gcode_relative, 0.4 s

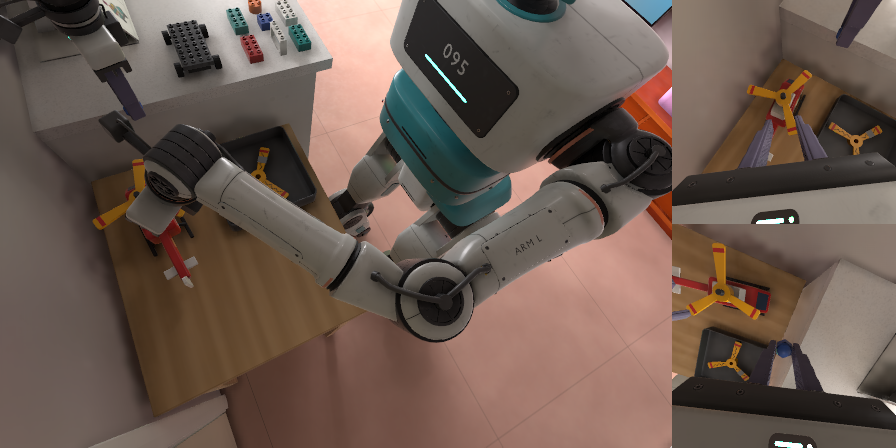R 566 -314 192, -1 0 -100, 15 -99 0, 30. L 589 -105 171, 25 -39 -89, -81 -58 3, 42. Base. Camera 523 232 721, -30 -28 -91, -85 50 13

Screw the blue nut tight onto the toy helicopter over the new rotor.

T1 G91 G1 X0.0 Y0.0 Z0.0 A0.0 B0.0 C0.0 S0.0
T2 G91 G1 X19.7 Y44.3 Z-11.0 A-10.0 B-7.1 C-23.0 S41.5
